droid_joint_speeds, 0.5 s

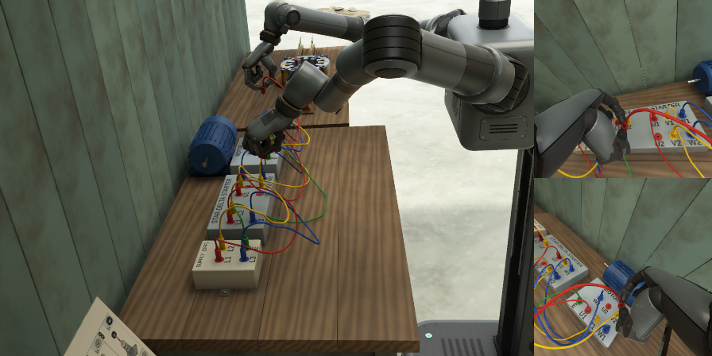R joints 44 66 -24 96 82 -78 19, 626 -297 230, -19 18 -96, 95 28 -14, 1, tips 16 34 108, 25 56 110, 6 45 62, -14 44 55. L joints 114 63 -117 125 57 -56 126, 580 80 197, 8 -23 -97, -92 -38 2, 0, tips 16 -34 107, 25 -56 110, 6 -45 63, -14 -43 56. Torso joints 651. Base. Camera 361 1353 814, 15 -87 -47, -99 -12 -10

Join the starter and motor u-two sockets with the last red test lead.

[0.28, -0.51, -0.01, -1.01, 0.42, -0.12, -0.57, 1.00, -0.001, -0.005, 0.004, 0.000, 0.006, 0.005, 0.000, 0.000, 0.002, 0.000, 0.000, 0.000, -0.54, 0.06, 0.11, -0.24, -0.69, 0.59, 0.59, 1.00, 0.002, -0.012, -0.009, -0.001, 0.012, -0.012, 0.000, 0.000, 0.000, 0.000, 0.000, 0.000, -0.002, 0.000, 0.000, 0.000]
